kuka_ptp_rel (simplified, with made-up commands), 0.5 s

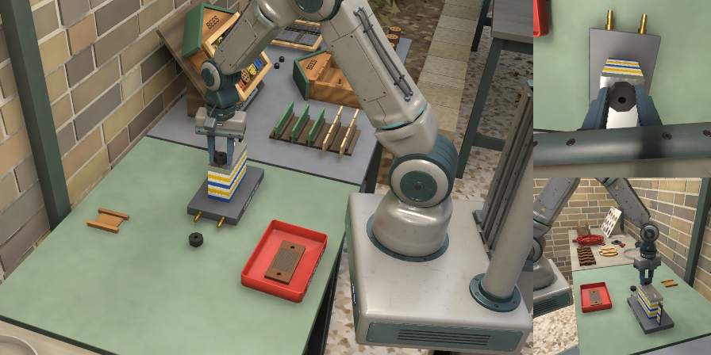R joints 19 32 -15 111 13 38 52, 466 -241 149, 0 0 -100, 100 -7 0, 31. Torso joints 571. Base. Camera 339 897 944, 1 -80 -60, -100 -5 5

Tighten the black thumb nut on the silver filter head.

PTP_REL {A1 -12.23, A2 3.43, A3 -15.95, A4 -0.08, A5 14.10, A6 2.92, A7 51.31}
GRIP(0.0)
